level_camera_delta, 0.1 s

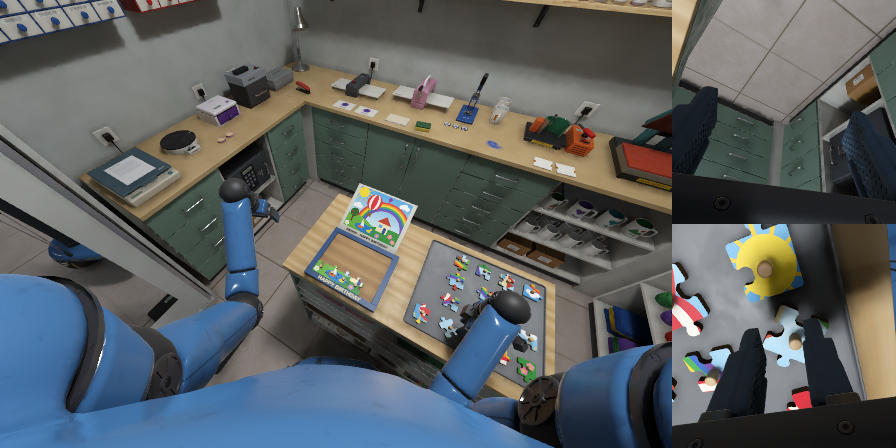R 400 756 155, -1 100 1, -62 0 -78, 30. L -269 654 515, 4 94 34, -99 0 12, 94. Base. Camera 822, 0 81 59, 100 0 0

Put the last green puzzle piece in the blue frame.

R558501469499512499500 L500500500 B500500500
